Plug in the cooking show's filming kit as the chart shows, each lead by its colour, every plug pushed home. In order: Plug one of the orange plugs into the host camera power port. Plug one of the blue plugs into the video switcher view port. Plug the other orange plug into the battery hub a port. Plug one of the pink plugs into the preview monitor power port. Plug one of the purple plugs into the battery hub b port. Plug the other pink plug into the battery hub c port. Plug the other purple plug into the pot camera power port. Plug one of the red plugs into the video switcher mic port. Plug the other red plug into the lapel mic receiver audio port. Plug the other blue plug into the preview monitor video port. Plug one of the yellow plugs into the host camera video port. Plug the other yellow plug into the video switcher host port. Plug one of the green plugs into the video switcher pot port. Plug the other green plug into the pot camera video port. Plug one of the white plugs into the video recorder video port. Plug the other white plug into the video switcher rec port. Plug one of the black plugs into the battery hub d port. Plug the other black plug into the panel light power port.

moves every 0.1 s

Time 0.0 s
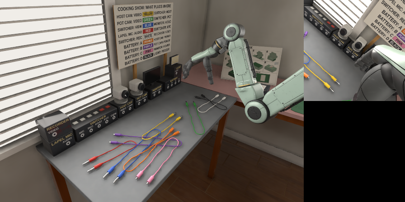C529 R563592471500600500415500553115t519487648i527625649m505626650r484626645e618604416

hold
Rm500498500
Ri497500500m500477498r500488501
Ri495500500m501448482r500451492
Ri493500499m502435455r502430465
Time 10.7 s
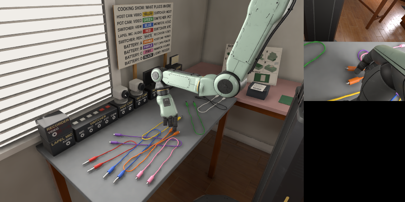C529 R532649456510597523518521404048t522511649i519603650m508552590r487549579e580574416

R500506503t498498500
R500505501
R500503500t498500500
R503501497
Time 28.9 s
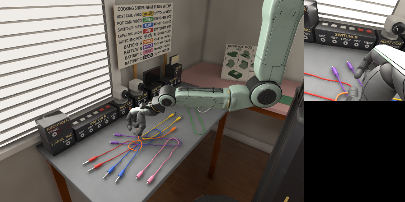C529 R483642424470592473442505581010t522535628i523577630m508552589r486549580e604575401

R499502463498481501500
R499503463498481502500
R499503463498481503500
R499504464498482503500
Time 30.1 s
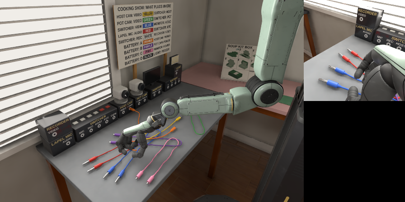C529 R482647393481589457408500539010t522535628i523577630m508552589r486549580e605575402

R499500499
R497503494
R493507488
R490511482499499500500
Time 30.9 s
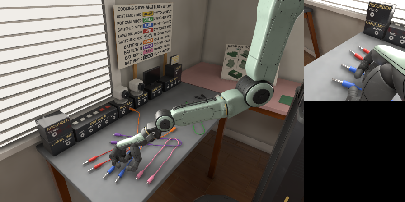C529 R477655382482588456408500539010t522535628i523577630m508552589r486549580e597576403

R498510496
R499507498
R500507498
R501506499500500499500i500501501
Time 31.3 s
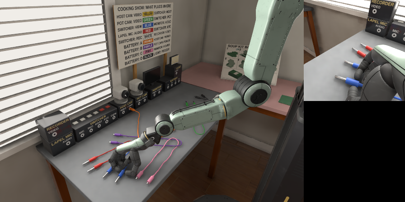C529 R476659381482588456408500539010t522535628i523577630m508552589r486549580e594576403

hold
hold
R500501500
hold
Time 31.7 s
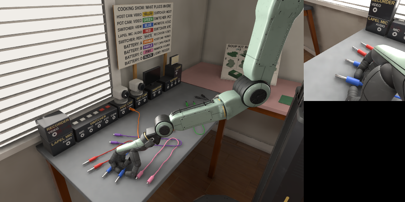C529 R476659381482588456408501539010t523535628i524577630m508552589r486549580e594576403

Rt499503500i500497500
Rt499505500i500495500
hold
Ri501495500
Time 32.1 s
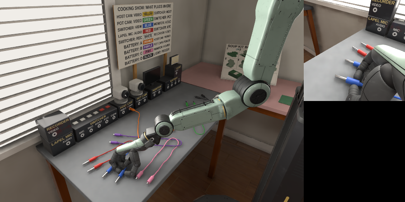C529 R476659381482588456408501539004t522539628i524573630m508552589r486549580e594576403

Ri501495500
Ri501495500
Rt500497500i500499500
Rt501506497i501493496m500500499r500500498
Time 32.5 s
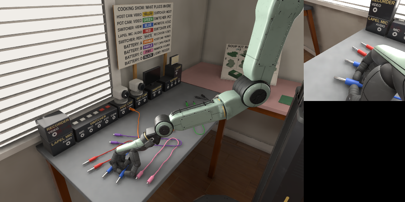C529 R476659381482588456408501539002t522539628i525569631m508552589r486549580e594576403

R500500500t502515493i503486491m500500496r500500496
R500496500t503521489i504481488
R500491500t502516492i502486491m500500496r500500496
R500487500t501514494i499487494m500500496r500500497
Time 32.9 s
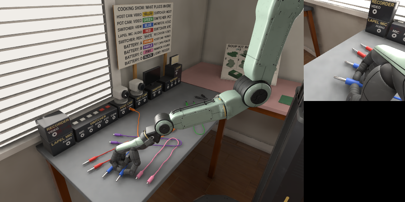C529 R476657381482588456408501539000t522541627i525567629m508552584r486549575e595576403

R500487500t501509496i501491496m500500496r500500497
R500487500i502491496m500500496r500501497
R500490500t502509496m500500496r500501497
Rm500500496r500501497
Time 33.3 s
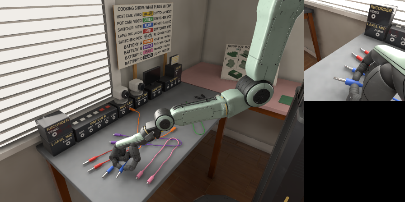C529 R476652381482588456408501539000t522541628i525567630m508552579r486550571e597576403

Rr500501497
Rm500501498r500501497
hold
R500497502500502500500
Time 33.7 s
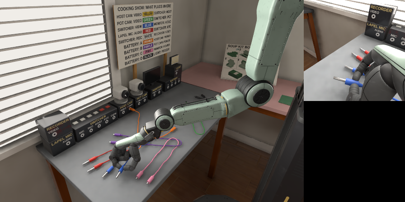C529 R476652381482588456408501539000t522541628i525567630m508553577r486551568e597576403

R500491505500506499500
R500487513499512498500
R500486523499518497500t501510495i501490494m500501499r500501500
R500487532498522496500t502513494i502488493
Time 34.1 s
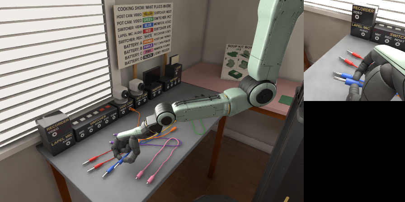C529 R476646389476588460419505558000t522541628i525567630m508554576r486551567e600576404

R499489538498525496500t503515493i503486492
R499492541498526496500t503517491i504484490
R498494542497526497500t503519490i504482489
R499496542497527497500t503521488i504480487
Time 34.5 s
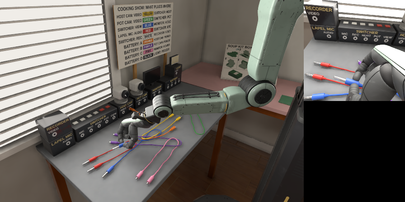C529 R475643407466588466448512584000t523542628i525567630m508554576r486552568e599576403

R499497542497527497500t503522488i505479486
R499499541497527497500
R498501541497527498500
R498502541497527498500
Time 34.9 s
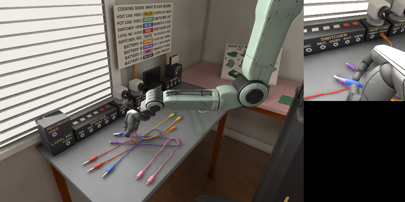C529 R474643426457587477486519597000t522542628i525567630m508554576r486552568e593576403

R498502541497528498500
R499503541497527499500
R499504541497527500500
R497506540496527500500
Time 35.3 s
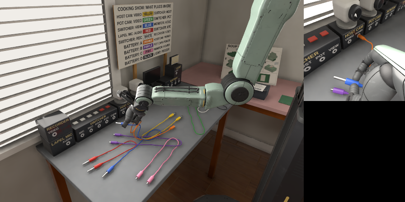C529 R473644445450586491527525593000t523542628i525567630m508554576r486552568e582575405

R495510539496527500500
R493515533497525501500
R490519523497521501500
R489518515497516500500
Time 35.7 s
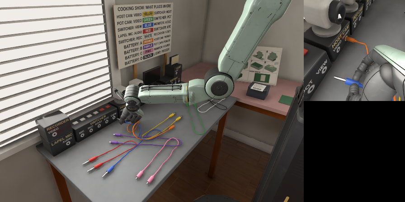C529 R469651458448585504556531577000t523542628i525567630m508554576r486552568e566572410

R490512510499509500500
R493506506
hold
Rt503521489i505479487
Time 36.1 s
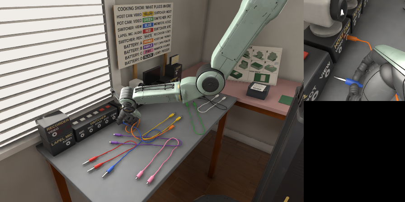C529 R466653460448585506560531574000t523542628i525567631m508554576r486552568e559569412

Rt502517491i504483490m500500499r500501499
Rt502513494i503486493m500501498r500501498
R498500502500501500500t501511495i502488494m500500499
R495500505500502499500r500499500
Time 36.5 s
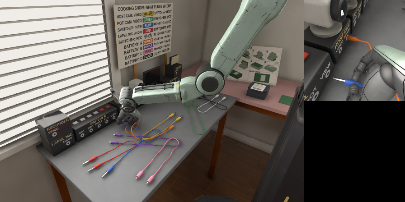C529 R465653461449585507561531573000t522541629i525567631m508555574r486552566e558569412

R494499506499502499500m500499501
R494499506
R495500505
R495499504
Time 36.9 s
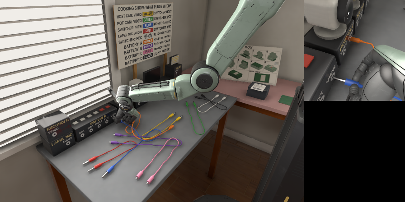C529 R463653463449586507562531572000t522541629i524567631m508554575r486551566e554567414

R495499503
R495500503
R496500503t502513494i503487493m500500501r500500501
Rt502515493i503485491
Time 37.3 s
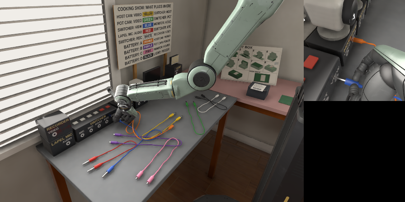C529 R461653465449586507562531572000t523542629i526567632m508554575r486551567e551565415

Rt502517491i503483489
Rt502519490i502480487
Rt502522488i502478485
Rt503524487i504477484
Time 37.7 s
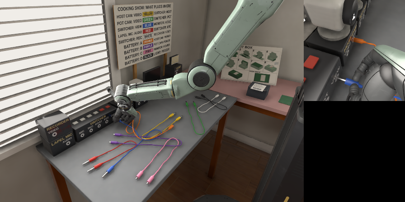C529 R461653465449586507562531572000t522542629i525567632m508554576r486552567e551565415

Rt503520489i505480487m500500499r500501499
Rt502516492i503483490m500501498
Rt502514493i503485491
R498500501t502512494i503487493
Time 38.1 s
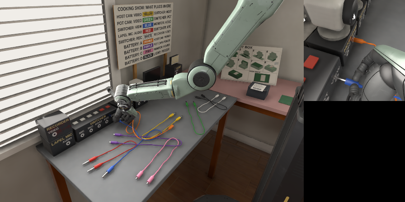C529 R461653465449586507562531572000t522542629i525567632m508555574r486552566e551565415

R496499503m500500501
R495499504501500501500
R493499505501500501500t501514493i500485490r500499501
R492498505t502517492i500482489
